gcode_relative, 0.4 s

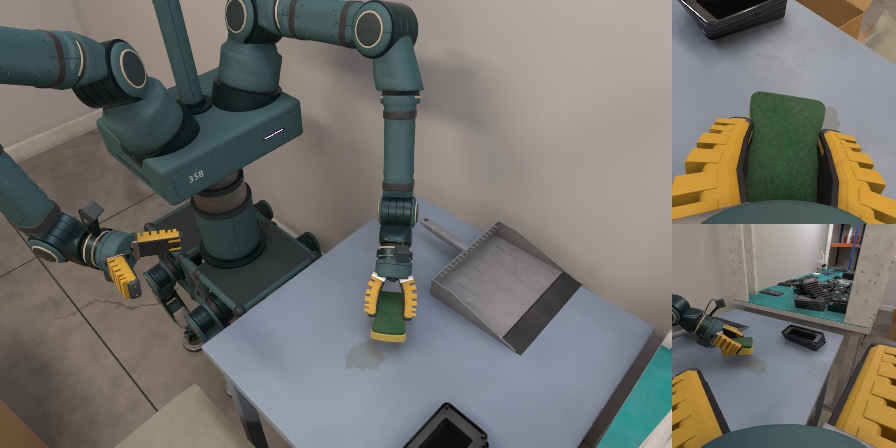R 414 -321 261, 88 47 -7, 48 -86 18, 87. L 650 -30 68, 48 -65 -58, -80 -60 1, 46. Camera 1014 -491 854, -54 49 -69, 70 71 -4

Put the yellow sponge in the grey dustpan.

T2 G91 G1 X21.3 Y50.5 Z25.6 A3.6 B5.0 C11.4 S42.0
